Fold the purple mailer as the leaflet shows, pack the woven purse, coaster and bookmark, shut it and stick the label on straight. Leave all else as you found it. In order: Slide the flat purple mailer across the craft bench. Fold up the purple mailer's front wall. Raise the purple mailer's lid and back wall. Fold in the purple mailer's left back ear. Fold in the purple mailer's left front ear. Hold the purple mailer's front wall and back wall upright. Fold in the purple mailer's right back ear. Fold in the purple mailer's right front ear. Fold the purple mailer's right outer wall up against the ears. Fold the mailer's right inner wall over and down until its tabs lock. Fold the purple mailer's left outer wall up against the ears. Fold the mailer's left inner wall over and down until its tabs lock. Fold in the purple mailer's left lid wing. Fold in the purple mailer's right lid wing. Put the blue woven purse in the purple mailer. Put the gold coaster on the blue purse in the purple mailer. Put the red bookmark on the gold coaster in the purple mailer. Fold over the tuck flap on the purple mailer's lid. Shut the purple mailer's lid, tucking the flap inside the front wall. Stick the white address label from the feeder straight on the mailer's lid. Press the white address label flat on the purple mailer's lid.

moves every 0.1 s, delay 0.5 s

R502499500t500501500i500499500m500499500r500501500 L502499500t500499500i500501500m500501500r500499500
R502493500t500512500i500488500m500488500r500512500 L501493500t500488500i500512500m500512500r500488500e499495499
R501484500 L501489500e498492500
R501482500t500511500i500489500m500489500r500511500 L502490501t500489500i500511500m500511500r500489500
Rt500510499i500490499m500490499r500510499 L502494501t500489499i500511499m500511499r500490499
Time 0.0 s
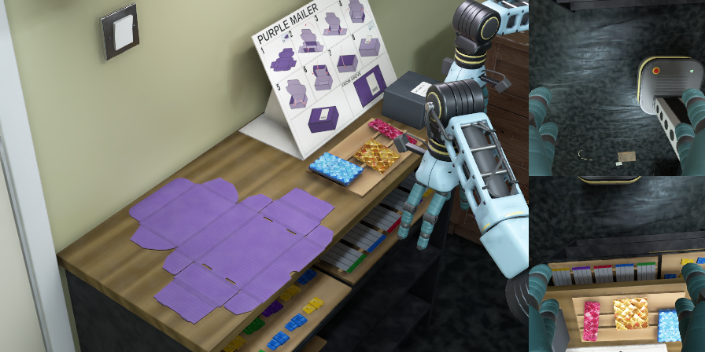C537 R598723593500600500434500425112t519434631i519566631m481566631r481434631e665679630 L569712503500600500567500574112t519566631i519434631m481434631r481566631e596690439

Rt500511500i500490500m500490500r500510500 Lt500489500i500511500m500511500r500489500
R502498500t500511500i500489500m500489500r500511500 Lt500489500i500511500m500511500r500489500
Rt500512500i500489500m500489500r500511500 Lt500488500i500512500m500512500r500488500
Rt500512500i500489500m500489500r500511500 Lt500488500i500512500m500512500r500489500
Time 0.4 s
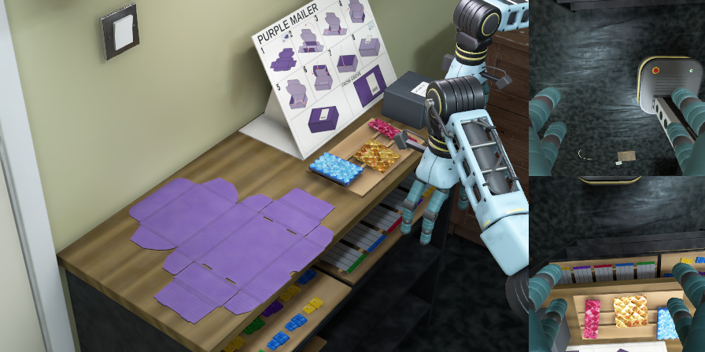C537 R598720593500600500434500425093t519446631i519555632m481555632r481445632e665677630 L569709503500600501567499575093t519554631i519445631m481445631r481555631e595689439

Rt500512500i500489500m500489500r500511500 Lt500488500i500512500m500512500r500489500
Rt500512500i500489500m500489500r500511500 Lt500488500i500512500m500512500r500488500
Rt500512500i500488500m500488500r500512500 L502499500t500488500i500512500m500512500r500488500
R502499501t500512500i500488500m500488500r500512500 L503499500t500488500i500512500m500512500r500488500
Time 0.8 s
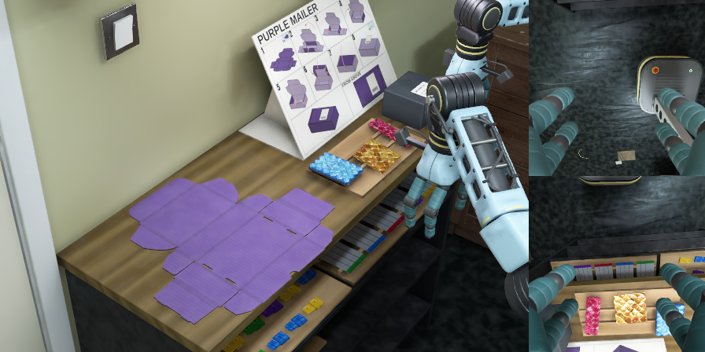C537 R598718593500600500434500425068t519459631i519543631m481543631r481457631e665677629 L569709503500600500567499575068t519541631i519457631m481457631r481543631e595688440

Rt500506500i500487500m500487500r500513500 Lt500495500i500511500m500511500r500488500
Rt500505500i500494500m500494500r500506500 Lt500496500i500506500m500506500r500494500
Rt500502500i500494500m500494500r500506500 Lt500499500
Rt500506499i500493498m500493498r500507498 Lt500493499i500507498m500507498r500493498
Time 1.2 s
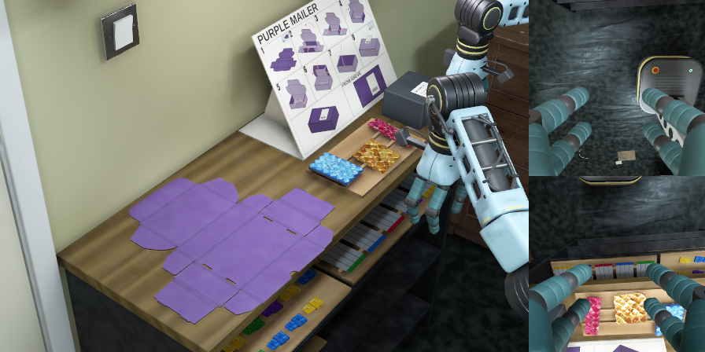C537 R598718593500600500434500425041t519474631i519531632m481531632r481469632e665677629 L569709503500600500567499575039t519526631i519471631m481471631r481530631e595688440

Rt500501500i500498500m500498500r500502500 Lt500499499i500502499m500502499r500498499
Lt500499500i500501500m500501500r500498500
Rt500498500i500501500m500501500r500499500 L501500500501501500500t500502501
L499500500502505500500
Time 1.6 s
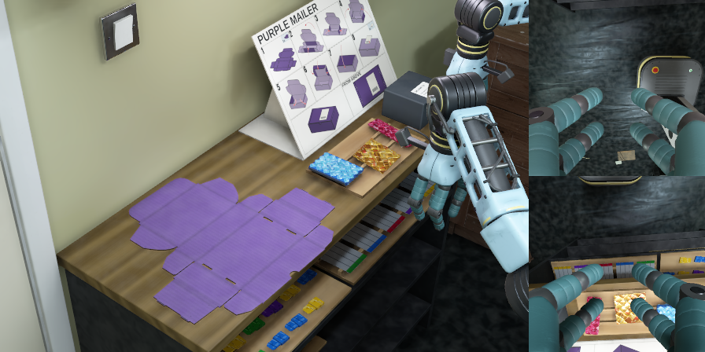C537 R599718594500600500434500425023t519481631i519521632m481521632r481479632e665676630 L570709503500600500567499575023t519519631i519480631m481480631r481521631e595688439

L497501500504509499500t500501500
L494503500506515498500e503507499
L491505500509521497500e503513499
L489508501512526497500e502517501
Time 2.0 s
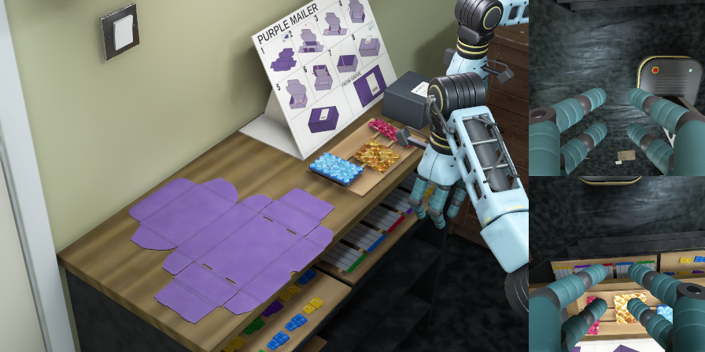C537 R599718594500600500434500425019t519483631i519518631m481518631r481482631e665676630 L570709503500600501567499574019t519517631i519482631m481482631r481518631e595688439

L487510503515532498500e503520500
L486512505517537500500e502523502
L484515509520542502500e500527505
L483517514523546505500e497529509
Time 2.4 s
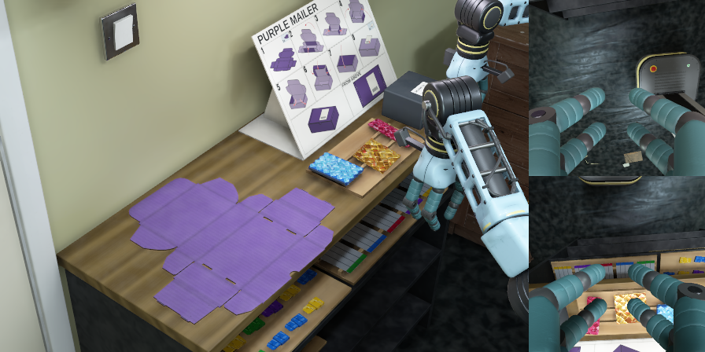C537 R599718594500600500434500425019t519482631i519518631m481518631r481482631e665676630 L567710503503600507577493563020t519518631i519482631m481482631r481518631e596691439

L483519521526549508500e495532513
L483520528529552511500e492533517
L485520535530554515500e488532523
L486519543531555519500e485530527
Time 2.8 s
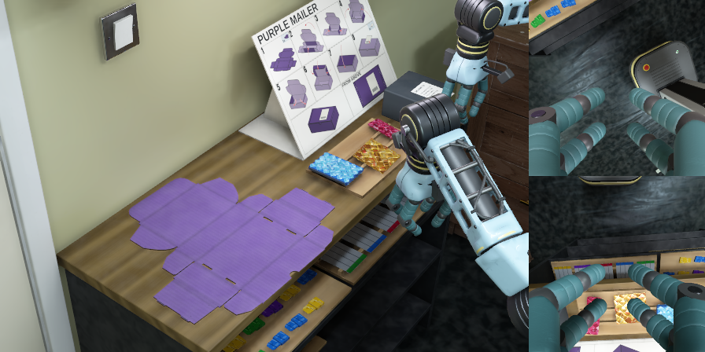C537 R599718594500600500434500425019t519482631i519518631m481518631r481482631e665676630 L562714505511597523596483524020t519518631i519482631m481482631r481518631e597698439

L489517549531555522500e482526531
R502500500 L492513554531554525500e479522535
L495510557530552527500e478517537
L497506557528549527500e478511538
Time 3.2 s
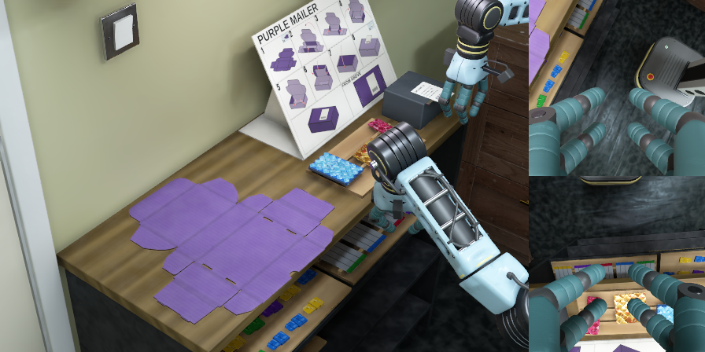C537 R599718594500600500434500425019t519482631i519518631m481518631r481482631e665677630 L556721514522587543592496461020t519518631i519482631m481482631r481518631e594709445

L500503555526546527500e479506537
L501500551523542526500e480501534
L503498546520536525500e483498530
L503497539517531522500e485496526
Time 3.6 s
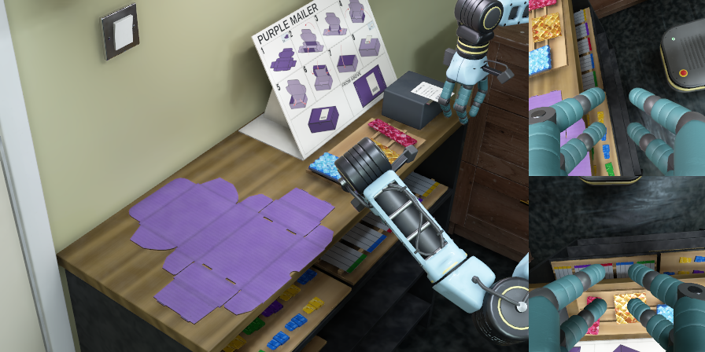C537 R599718594500600500434500425019t519482631i519518631m481518631r481482631e665677630 L553726532533576556547538420020t519518631i519482631m481482631r481518631e588717456

L504497531514525518500e489496521
L504498523510519514500e491495516
L503498515507512509500e495497510
hold
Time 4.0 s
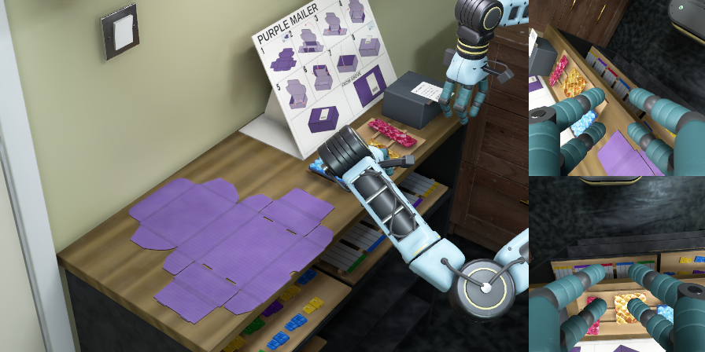C537 R599718594500600500434500425019t519482631i519518631m481518631r481482631e665677630 L553726550540571557490566426020t519518631i519482631m481482631r481518631e581718468

hold
hold
hold
R500499501
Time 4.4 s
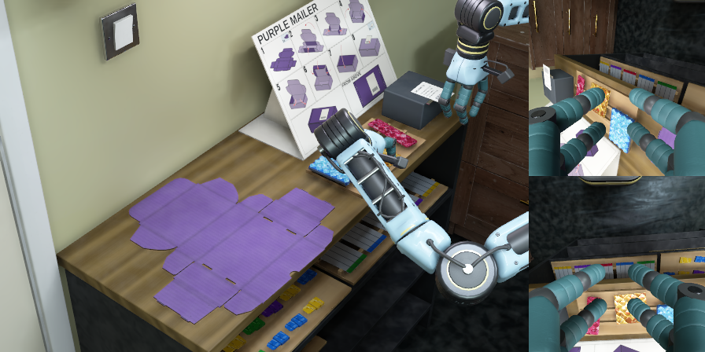C537 R599718594500600500434500425019t519482631i519518631m481518631r481482631e665676630 L554726559542571557460571442020t519518631i519482631m481482631r481518631e577716474

R492499504500499502500
R478501512500498504500e491513492
R464506522500497505500e484522485
R458515532500497504500e480532479
R462527538501497501500e480533476 Le499501503
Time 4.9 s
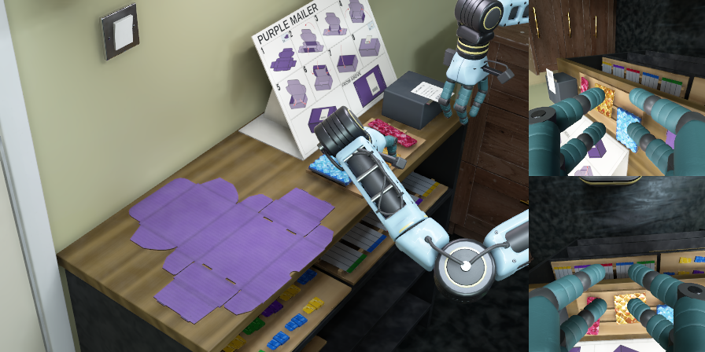C537 R599718594500600500434500425019t519482631i519518631m481518631r481482631e665677630 L554726560542570557458571443020t519518631i519482631m481482631r481518631e577716474

R474534536501497498500e483531476
R487533529501498496500e488524480
R496523517e494517488
hold
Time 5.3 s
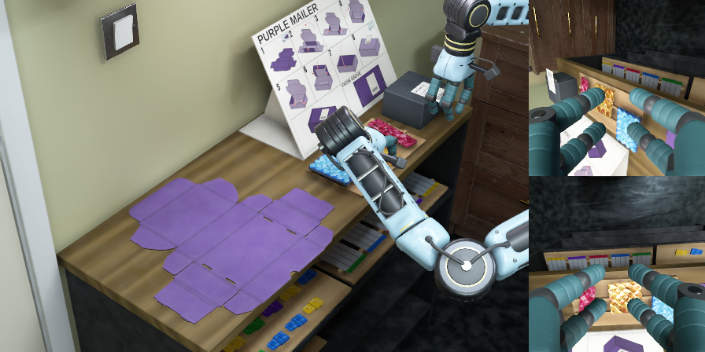C537 R588720600496600499436497423019t519482631i519518631m481518631r481482631e661682625 L554726560542571557458571443020t519518631i519482631m481482631r481518631e577716474

hold
hold
hold
B500502500
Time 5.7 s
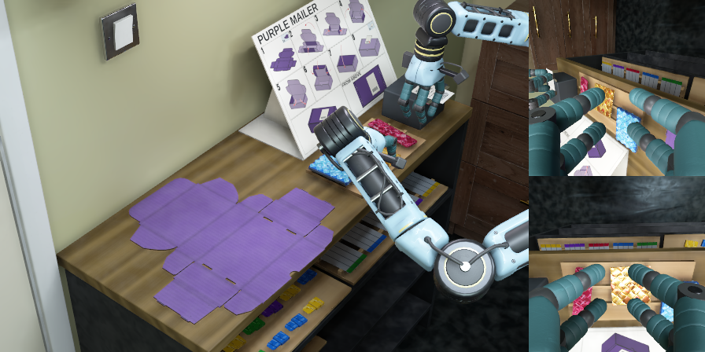C537 R581730610500600499438499422020t519482631i519518631m481518631r481482631e656691619 L554726560542570557458571443020t519518631i519482631m481482631r481518631e577716474

B501507500
B503515499
B504523499
B505530499
R500500498 B506537499
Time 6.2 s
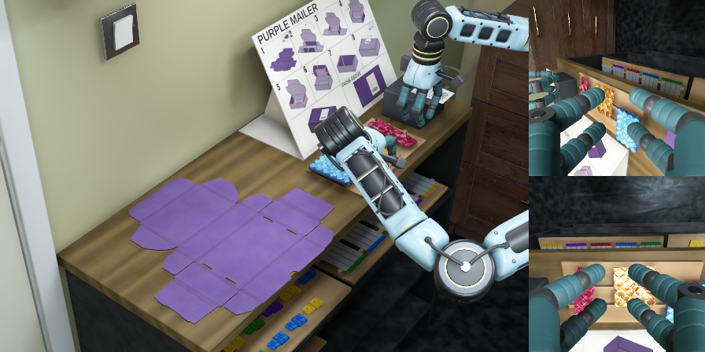C537 R581731611500600500438500422020t519482631i519518631m481518631r481482631e656692618 L554726560542570557458571443020t519518631i519482631m481482631r481518631e577716474

B507544498
B508549498
B509553498
B509557498
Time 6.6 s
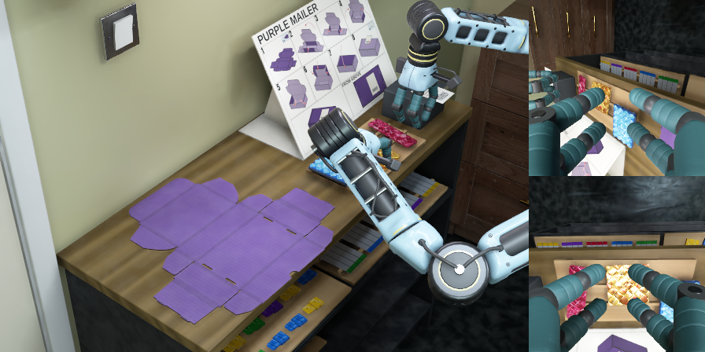C537 R575731607500600500438500422020t519482631i519518631m481518631r481482631e649692613 L548726556542571557458571443020t519518631i519482631m481482631r481518631e570716469

B509560498
B510562498
B511563497
B510563497
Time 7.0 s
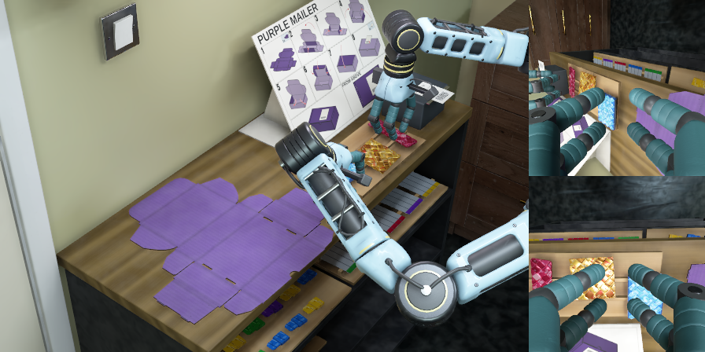C537 R560731594500600500437500422020t519482631i519518631m481518631r481482631e633692600 L533726543543571557458571443020t519518631i519482631m481482631r481518631e553716456

B510561498
B510559498
B509556498
B508552498
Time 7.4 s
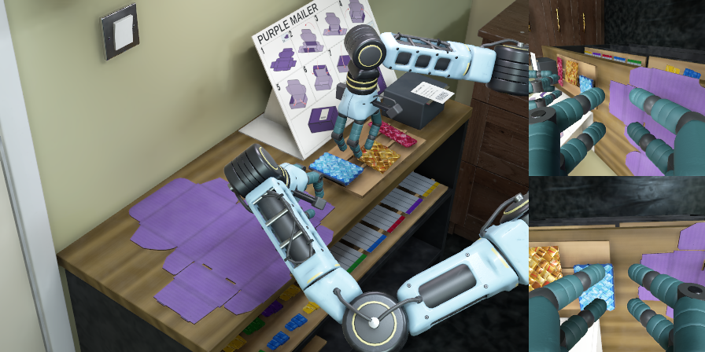C537 R540731578500600500437500423020t519482631i519518631m481518631r481482631e612692583 L512726527543570556458571444020t519518631i519482631m481482631r481518631e531716440

B508547498
B507541498
B506535499
B504528499
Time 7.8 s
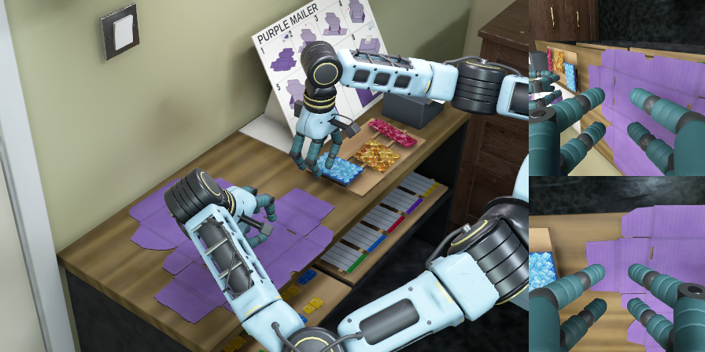C537 R519731562500600500436500423020t519482631i519518631m481518631r481482631e592692567 L491726512544570556457571444020t519518631i519482631m481482631r481518631e510716425

B503521499
B502513499
hold
hold
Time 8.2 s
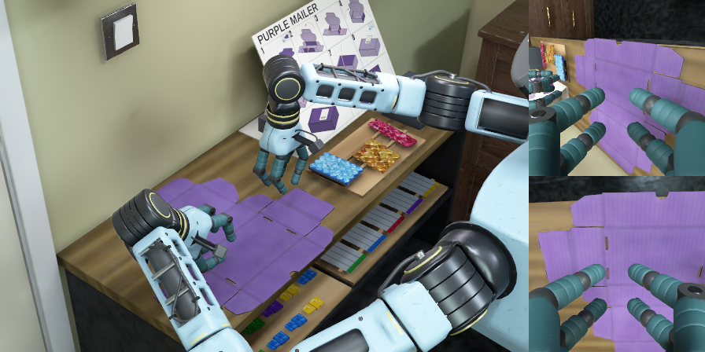C537 R504731551500600500436500423020t519482631i519518631m481518631r481482631e578692556 L476726500544570556457571444020t519518631i519482631m481482631r481518631e495716414

hold
hold
hold
Lr500501500
